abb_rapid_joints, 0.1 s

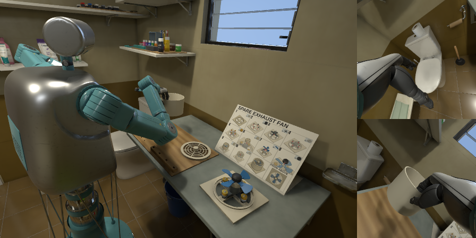R joints 57 9 -49 110 7 -94 46, 547 -12 239, 32 5 -95, 93 15 32, 0, tips 15 41 124, 21 54 125, 4 54 126. L joints 27 109 -46 135 43 -49 86, 366 446 157, 0 0 -100, -91 -42 0, 96, tips 15 12 123, 21 -106 124, 4 -106 125. Torso joints 327. Base. Camera -194 -767 627, 69 59 -42, 66 -75 4
T_ROB_R: MoveAbsJ [56.8,8.9,-49.0,110.2,6.8,-94.3,45.5], vmax, fine, tool0;
T_ROB_R: g_MoveTo 0.0;
T_ROB_R: Set_thumb [15.4,41.0,124.1];
T_ROB_R: Set_index [21.5,53.7,125.2];
T_ROB_R: Set_middle [3.8,54.3,125.7];
T_ROB_L: MoveAbsJ [27.3,109.4,-45.7,135.1,43.2,-49.2,86.1], vmax, fine, tool0;
T_ROB_L: g_MoveTo 96.0;
T_ROB_L: Set_thumb [15.2,12.0,123.1];
T_ROB_L: Set_index [21.2,-105.6,124.2];
T_ROB_L: Set_middle [4.1,-106.2,125.3];
Set_torso [327.4];
Set_base [0.0,0.0,0.0];

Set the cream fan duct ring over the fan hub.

T_ROB_R: MoveAbsJ [53.5,18.7,-44.4,120.5,13.4,-94.3,43.1], vmax, fine, tool0;
T_ROB_R: Set_thumb [19.4,78.0,103.1];
T_ROB_R: Set_index [18.7,29.0,111.3];
T_ROB_R: Set_middle [5.1,38.7,116.5];
T_ROB_L: MoveAbsJ [27.3,109.4,-45.7,135.2,43.2,-49.2,86.1], vmax, fine, tool0;
